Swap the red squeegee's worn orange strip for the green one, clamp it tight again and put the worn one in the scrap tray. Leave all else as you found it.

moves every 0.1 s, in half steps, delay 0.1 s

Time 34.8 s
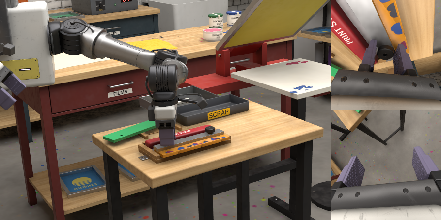C518 R391608608563577505497509400094e288606615 L492645604501600500472500404034e496611685

L501500502503610501500
L500500500500610500500
L499500498500608500500
L500500500500608500500
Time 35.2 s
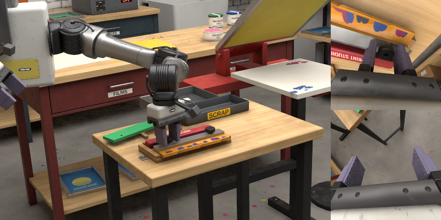C518 R391608608563577505497509400094e288606615 L492645604500600500410500455034e497609685

L500500500501610502500
L500500500503610501500
L500500500500610500500
L500500500500608500500
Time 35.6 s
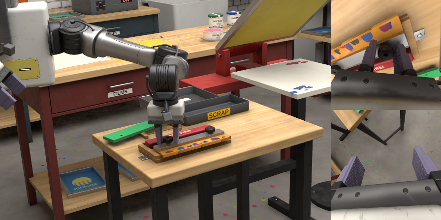C518 R391608608563577505497509400094e288606615 L492645604500600500406500535034e497608685

L500500500500608500500
L500500500500610500500
L500500500502610499500
L500500500503608501500
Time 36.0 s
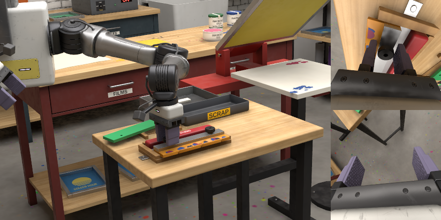C518 R391608608563577505497509400094e288606615 L492645604501600500461500592034e497606685

L500500500503610501500
L500500500500602500500
L500500500500564500500
L500500500
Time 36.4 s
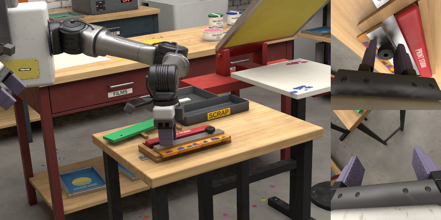C518 R391608608563577505497509400094e288606615 L492645604501600500527500596034e498605685

L500500500500504500500
L500500500500500500480
L500500500
hold
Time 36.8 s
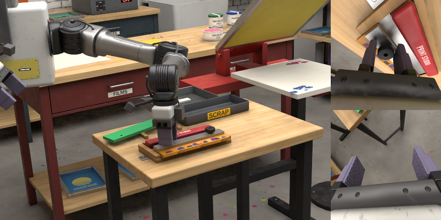C518 R391608608563577505497509400094e288606615 L492645604501600500529500596034e498605685

hold
hold
hold
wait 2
L500500500500456500500
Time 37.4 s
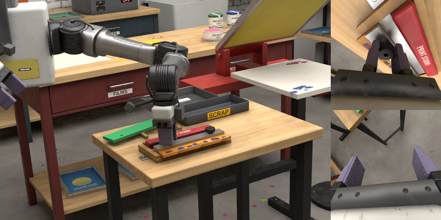C518 R391608608563577505497509400094e288606615 L492645604501600500529500596026e498605685

L500500500498410501500
L500500500498392501500
L500500500497390499500
L500500500497390499500
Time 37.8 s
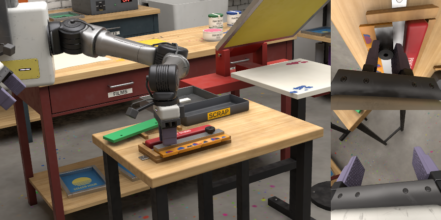C518 R391608608563577505497509400094e288606615 L492645604500600501457500590026e497607685

L499500498497390499500
L499500498497390499500
L499500498497390499500
L500500500499392498500
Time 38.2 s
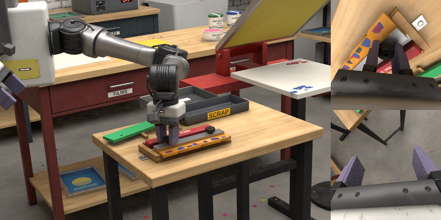C518 R391608608563577505497509400094e288606615 L492645604499600501405499530026e497608685

L500500500499392496500
L500500500499390496500
L500500500499390498500
L499500498499390498500
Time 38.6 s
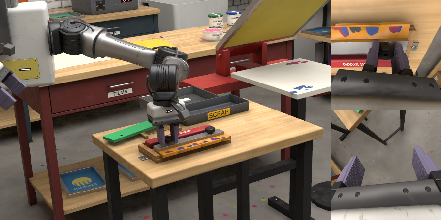C518 R391608608563577505497509400094e288606615 L492645604499600500412500452026e497610685

L501500497499390498500
L502500499499390498500
L500500500499392498500
L500500500499392498500
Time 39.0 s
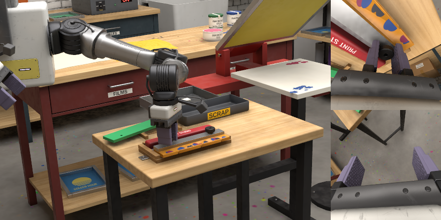C518 R391608608563577505497509400094e288606615 L492645604500600500475500403026e496612685

L500500500499390498500
L500500500499390498500
L500500500500390500500
L500500500500392500500
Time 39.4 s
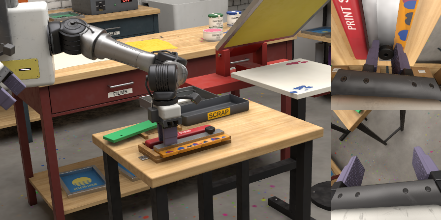C518 R391608608563577505497509400094e288606615 L492645604500600500554500416026e495614684

L500498500500398500500
L500496500500436500500
L500492500500476500500
hold
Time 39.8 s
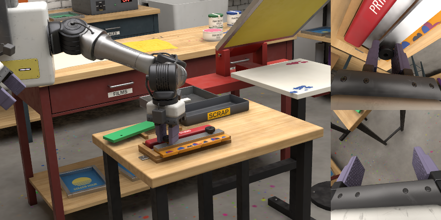C518 R391608608563577505497509400094e288606615 L492644604500600500587500451026e495615684

hold
hold
L500490500500504500500
L499480504500512500500
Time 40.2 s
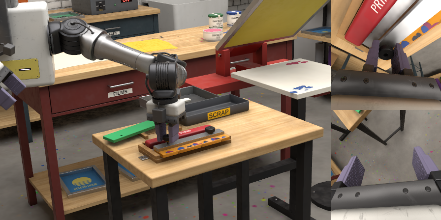C518 R391608608563577505497509400094e288606615 L492643604500600500587500450026e495614684

L500480513500536500500
L498486524500564500500
L497492535501588502500
L497498541501604502500
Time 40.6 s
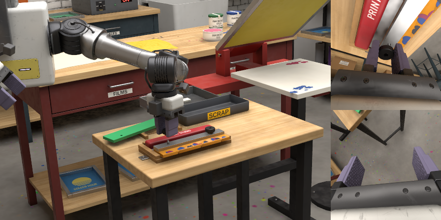C518 R391608608563577505497509400094e288606615 L491640609500600500557500418026e498612688

L497500541501610502500
L496502542500610500500
L496506542500610500500
L496508542502610499500
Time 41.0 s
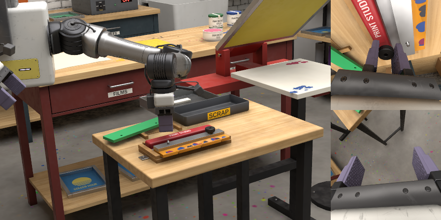C518 R391608608563577505497509400094e288606615 L491640618500600499479500402026e502609698

L497508541503610501500
L497510539501610502500
L495512540501610502500
L496516542500610500500
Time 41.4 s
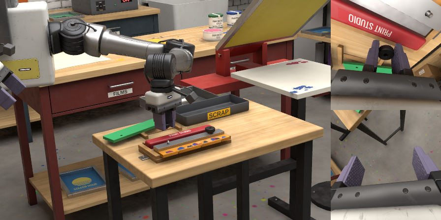C518 R391608608563577505497509400094e288606615 L490642627500600500414500449026e505607706

L496520542500610500500
L497524541500608500500
L496530537501600502500
L496536531501586502500
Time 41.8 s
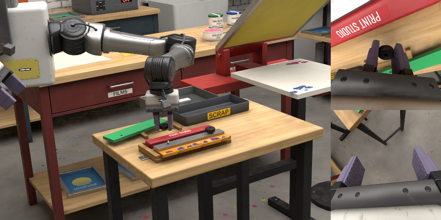C518 R391608608563577505497509400094e288606615 L489648636500600500403500526026e507604716

L498536520500556500500
L500530511500526500500
L501520502500508500500
L500512500500502500511
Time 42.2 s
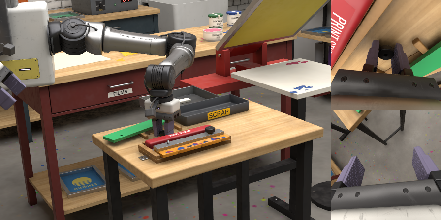C518 R391608608563577505497509400094e288606615 L489654638500600500414500550026e507604718

hold
hold
hold
hold
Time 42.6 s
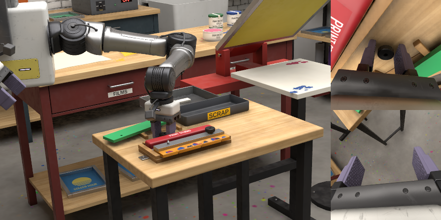C518 R391608608563577505497509400094e288606615 L489655639500600500414500550037e507604718

hold
L502488499
L502474499500504500500
L511462494500518500500
L521456488500534500500
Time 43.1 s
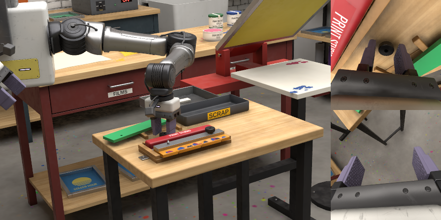C518 R391608608563577505497509400094e288606615 L490650638500600500417500555037e507603718

L538460481500560500500
L550468474500584500500
L556478472500596500500
L558482471500598500500
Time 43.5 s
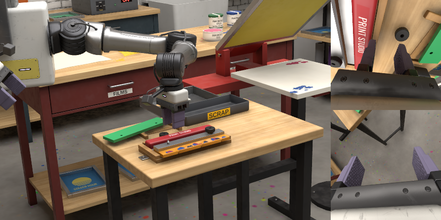C518 R391608608563577505497509400094e288606615 L500643633499600500459500591037e507603714

L558486471500598500500
L560490471499598498500
L558492471499600498500e495496468
L557494474502598499500
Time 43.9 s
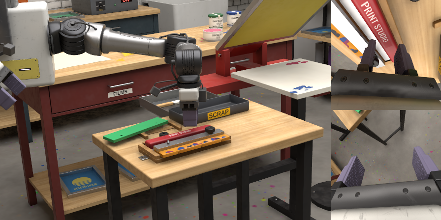C518 R391608608563577505497509400094e288606615 L512640627499600500530500595037e506603708

L553494475502588499500
L545496478500576500500
L532498482499556498500
L520500491499534498500
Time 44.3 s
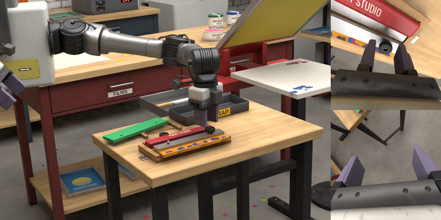C518 R391608608563577505497509400094e288606615 L522639622500600500576500565037e504603701

L509500497500516500500
hold
hold
L497510499499500498500
